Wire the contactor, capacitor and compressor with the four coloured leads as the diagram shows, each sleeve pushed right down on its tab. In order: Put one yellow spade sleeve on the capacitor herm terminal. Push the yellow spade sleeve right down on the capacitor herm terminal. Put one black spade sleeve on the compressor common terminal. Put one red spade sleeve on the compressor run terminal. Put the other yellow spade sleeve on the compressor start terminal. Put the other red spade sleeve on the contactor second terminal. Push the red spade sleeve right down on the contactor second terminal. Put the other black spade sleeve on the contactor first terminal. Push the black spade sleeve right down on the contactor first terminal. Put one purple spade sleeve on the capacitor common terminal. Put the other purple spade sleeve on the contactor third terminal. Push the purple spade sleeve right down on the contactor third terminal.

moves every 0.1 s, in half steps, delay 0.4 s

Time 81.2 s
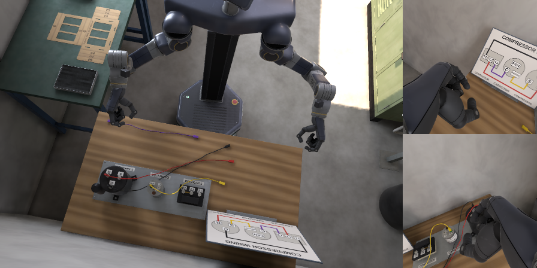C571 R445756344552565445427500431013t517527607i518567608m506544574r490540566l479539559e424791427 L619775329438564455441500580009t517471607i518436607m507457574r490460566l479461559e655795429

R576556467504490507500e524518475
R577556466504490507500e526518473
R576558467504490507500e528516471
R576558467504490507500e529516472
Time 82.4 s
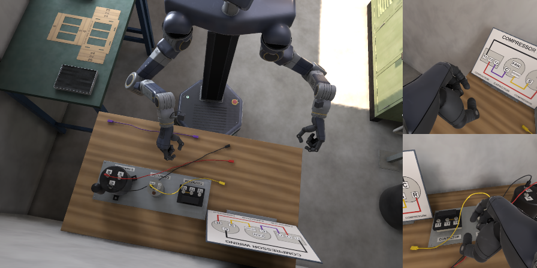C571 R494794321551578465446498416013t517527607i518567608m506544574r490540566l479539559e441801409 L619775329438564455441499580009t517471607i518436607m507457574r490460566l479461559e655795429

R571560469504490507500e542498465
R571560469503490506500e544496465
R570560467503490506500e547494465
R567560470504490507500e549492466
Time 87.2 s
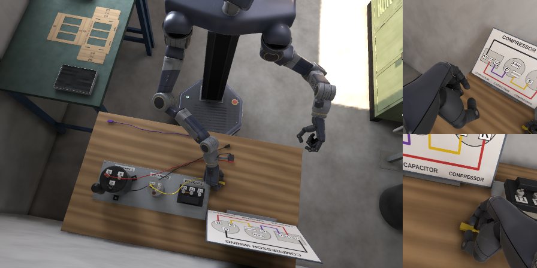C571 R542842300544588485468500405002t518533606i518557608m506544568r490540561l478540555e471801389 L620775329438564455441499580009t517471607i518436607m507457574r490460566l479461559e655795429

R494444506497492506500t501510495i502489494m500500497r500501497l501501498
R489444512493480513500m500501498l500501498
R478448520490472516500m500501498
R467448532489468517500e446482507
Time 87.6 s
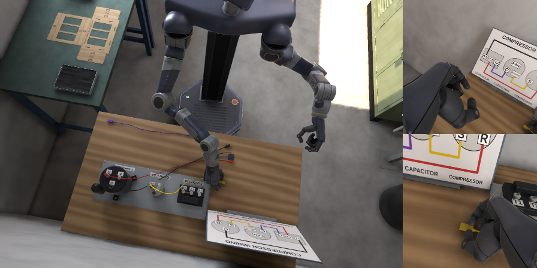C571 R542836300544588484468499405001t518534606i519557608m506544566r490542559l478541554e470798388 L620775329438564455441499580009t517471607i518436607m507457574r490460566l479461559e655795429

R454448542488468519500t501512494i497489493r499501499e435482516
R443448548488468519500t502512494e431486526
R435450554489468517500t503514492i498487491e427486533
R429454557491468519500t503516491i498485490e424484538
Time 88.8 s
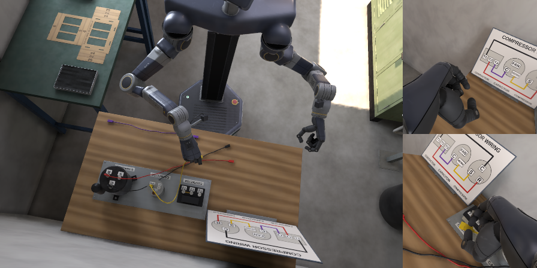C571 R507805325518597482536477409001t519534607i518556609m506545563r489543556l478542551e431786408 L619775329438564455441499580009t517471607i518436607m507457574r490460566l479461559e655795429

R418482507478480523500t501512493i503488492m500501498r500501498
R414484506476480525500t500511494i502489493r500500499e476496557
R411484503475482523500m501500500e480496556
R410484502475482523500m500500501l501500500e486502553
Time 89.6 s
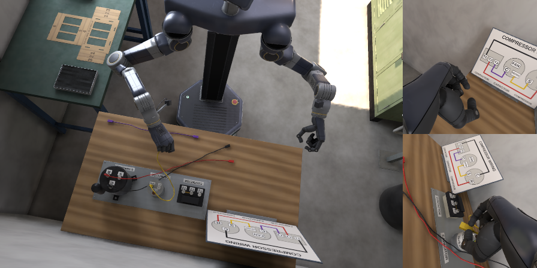C571 R471796329495589455571472435002t518534607i518556609m507546562r490543555l477542550e419783433 L619775329438564455441499580009t517471607i518436607m507457574r490460566l479461559e655795429

R429494487476480525500e506516508
R437498484476480525500e507516501
R444500477476482525500
R447500466476484525500
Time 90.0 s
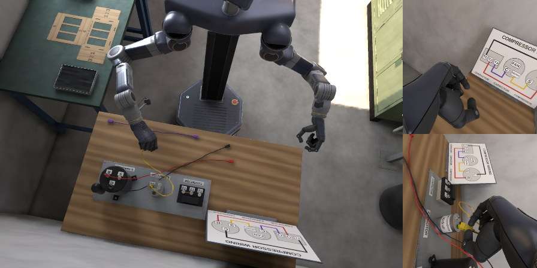C571 R452794327488578439584475451002t518534607i519556609m506546562r490543555l478542550e419787439 L619775329438564455441499580009t517471606i518436607m507457574r490460566l479461559e655795429

R451506450478486523500
R452510432482490522500
R462512424485494519500e510488438
R474510428486496514500t501512494i502488492r500500501e510484440
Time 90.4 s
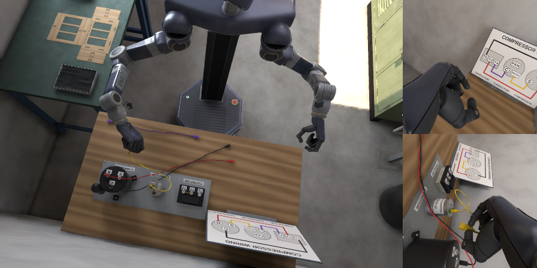C571 R438793322484564424593484467002t518534607i519556609m506546562r490543555l478542550e421790437 L619774329438564455441500580009t517471606i518436607m507457574r490460566l479461559e655795429

R483506440490498510500t502514492i503486490
R490502452t502516491i502484489
R496502469499500501500t502515491
R498498487t502511495i501489493r500500499
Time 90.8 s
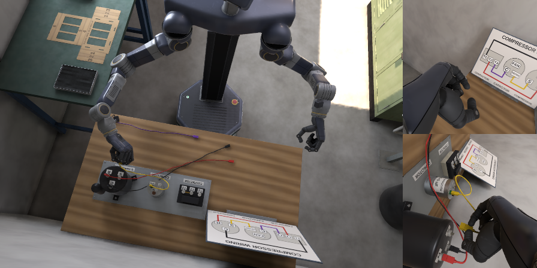C571 R428795307482551416597494476002t518534607i519556609m506546562r490543555l478542550e423788425 L619775329438564455441499580009t517471606i518436607m507457574r490460566l479461559e655795429

hold
R500498503
hold
hold
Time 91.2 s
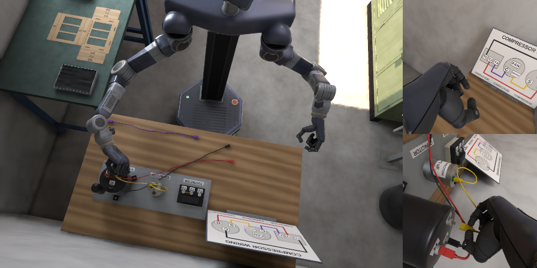C571 R426796297481548414597497477002t517534607i518556609m506546562r490543556l478542550e425786417 L619775329438564455441499580009t517471607i518436607m507457574r490460566l479461559e655795429

hold
hold
hold
hold
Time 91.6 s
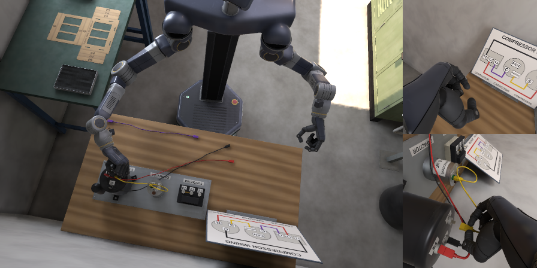C571 R426796297481548414597497477002t517534607i519556609m506546562r490543555l478542550e425786417 L619774329438564455441500580009t517471607i518436607m507457574r490460566l479461559e655795429

R502502504499498501500
R503506506499498504500
R503506506499498504500
R504506504499498504500
R504506504
R502506504
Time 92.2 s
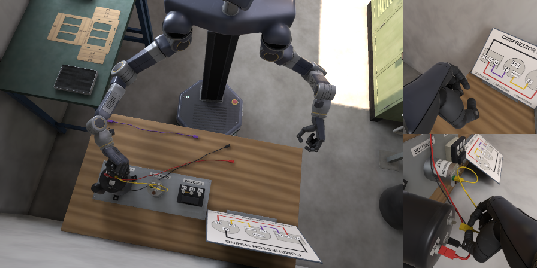C571 R426797297481547414597498478002t517534607i519556609m506546562r490543555l478542550e425787418 L619775329438564455441499580009t517471607i518436607m507457574r490460566l479461559e655795429

R500504503
R499504501
R499508501t503512494i502488492
R496510502t503511494i502489492
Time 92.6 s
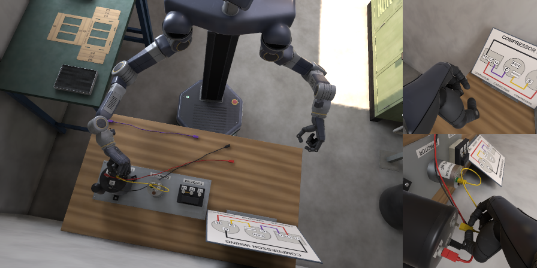C571 R427798298481546414598500478002t517534607i519556609m506546562r490543555l478542550e426788418 L619775329438564455441500580009t517471607i518436607m507457574r490460566l479461559e655795429

R493512502t503513493i503487491
R494514500t502515491i503485490
Rt502518490i504483489
Rt502520488i504482487
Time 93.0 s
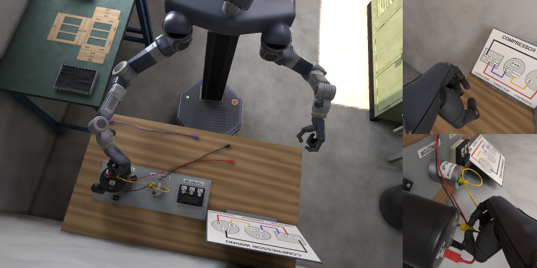C571 R427799298481546413598500478002t518534607i518556609m506546562r490543555l478542550e426788418 L619774329438564455441500580009t517471607i518436607m507457574r490460566l479461559e655795429

Rt503522487i505480485
Rt503522486i505479484
Rt504526483i506476481r500500501
R496518502500500492500t504528480i507475478
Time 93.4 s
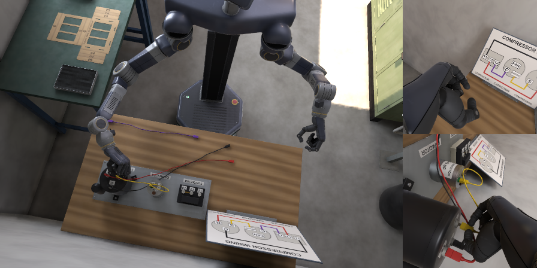C571 R426799297481546413598500478002t518534607i518556608m506546562r490543555l478542550e426789418 L620775329438564455441500580009t517471607i518436607m507457574r490460566l479461559e655795429

R494526503497500483500i507474478
R494532503497500480500t504528479
R496536502498500479500
R494542500498500479500
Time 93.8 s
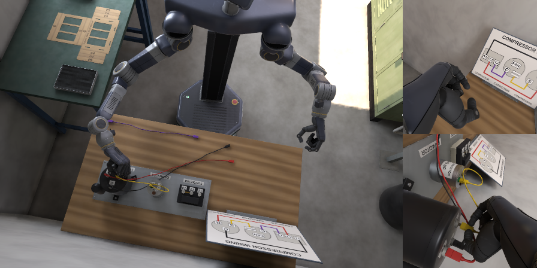C571 R426799297482546413598497478002t518534607i518557608m506546562r490543556l478542550e427789418 L620775329438564455441499580009t517471606i518436607m507457574r490460566l479461559e655795429

R494542500500500480500e513518498
R494528500500500489500e506508500
Rt507525482i508471476
hold
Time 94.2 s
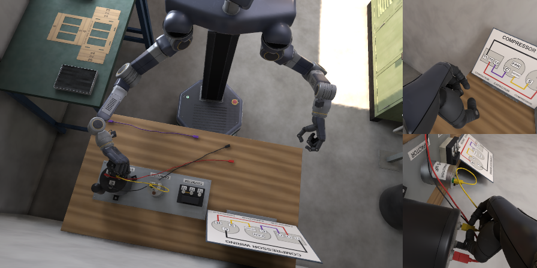C571 R426803298489545411596481479001t515537605i518559609m506546562r490543556l478542550e430794417 L620775329438564455441500580009t517471607i518436607m507457574r490460566l479461559e655795429

hold
R499520499503502506500
R500512500505502513500
R503508500506500514500
R503502500506500514500
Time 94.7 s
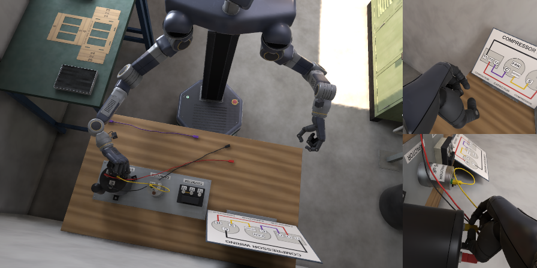C571 R426803298492544411595476479000t514538604i518560610m506546562r490543556l478542550e430794417 L620775329438564455441500580009t517471607i518436607m507457574r490460566l479461559e655795429

R506496500505500515500
R506492500502500516500
R506492500
R506492500500500503500
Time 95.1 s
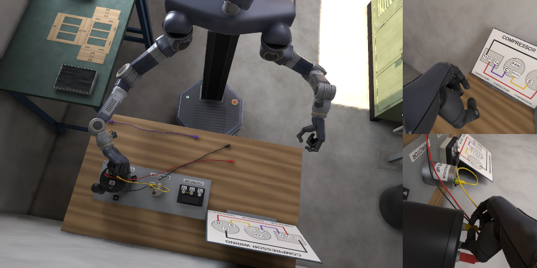C571 R426803298488546412596485478000t515538605i518560610m506546562r490543556l478542550e428792418 L619775329438564455441499580009t517471606i518436607m507457574r490460566l479461559e655795429

hold
hold
R506494500t504520487i505476483
R506496500t502507496i502491495
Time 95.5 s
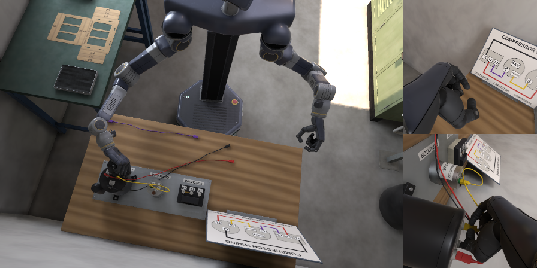C571 R426803298484546413597493478000t516537605i518559610m506546562r490543556l478542550e427791419 L619774329438564455441500580009t517471606i518436607m507457574r490460566l479461559e655795429

Rt500499500i500501500
Rt500498500i499503500
R501500501t499497499i499505500
R499500501t499496501i499505500
R499498501t501496501i500503499m500499505r500498503l500498503
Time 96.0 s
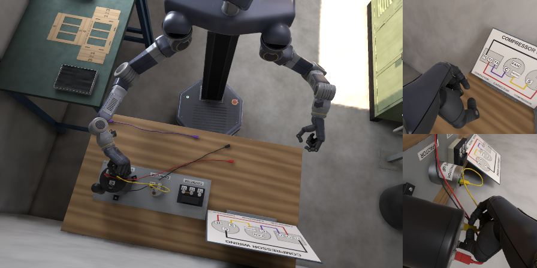C571 R426802298484546413597493478001t516536605i519558609m506546562r490543556l478542550e427791419 L619774329438564455441500580009t517471606i518436607m507457574r490460566l479461559e655795429

Ri500501499m500499506r500497504l500499503
Rm500500506r500498506l501498506
Rt501500500i500499499m500500506l501499503
Rm500499505l501498503
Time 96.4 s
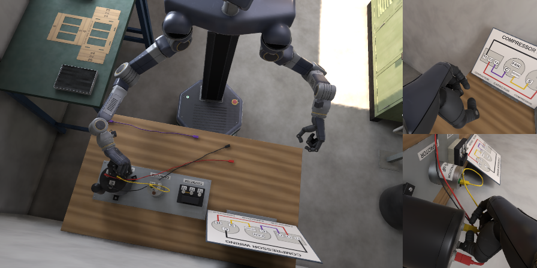C571 R426802297484546413597493478008t516531606i518564609m506545563r490542557l478541551e427791418 L619775329438564455440499580009t517471607i518436607m507457574r490460566l479461559e655795429

Rm500500502r500500502l501499503
Rt500499500i500501500m500500502r500500502
R500498508m500500502r500500502
R503498517r500500502l500500501
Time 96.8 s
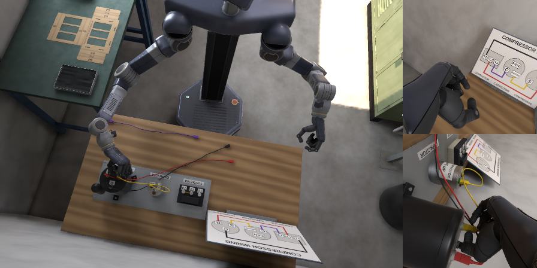C571 R426802298484546413597493478008t517530606i518564608m506544572r490540563l479539556e427791418 L619774329438564455441500580009t517471607i518436607m507457574r490460566l479461559e655795429

R505498527
R508498538e492510531
R517498546e491512541
R528500552503500500500
R548506543511504491500
